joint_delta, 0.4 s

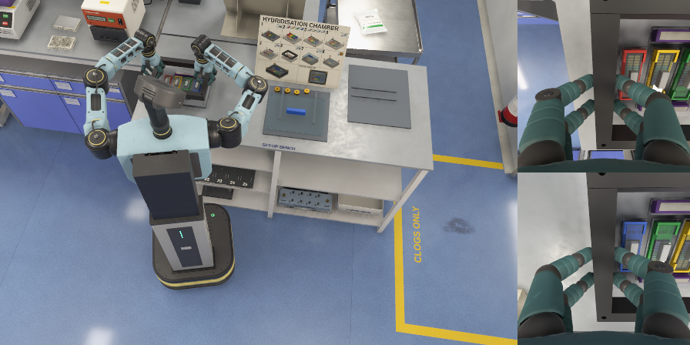R joints 75 34 -68 87 -104 103 154, 529 -162 88, 0 -1 -100, 26 97 -1, 18, tips 19 -17 130, 19 17 130, -19 17 130, -19 -17 131. L joints 97 11 -101 54 -79 85 -63, 592 76 87, 0 -1 -100, -26 -97 1, 18, tips 19 17 131, 19 -16 131, -19 -16 131, -19 18 131. Torso joints 663. Base. Camera -847 -199 1660, 48 -8 -88, -12 -99 3

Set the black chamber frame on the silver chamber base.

R490502495501493488499485t500518492i500473486m500474486r500527486 L490499497500496490501485t500481493i500529484m500527486r500473486 B500500500
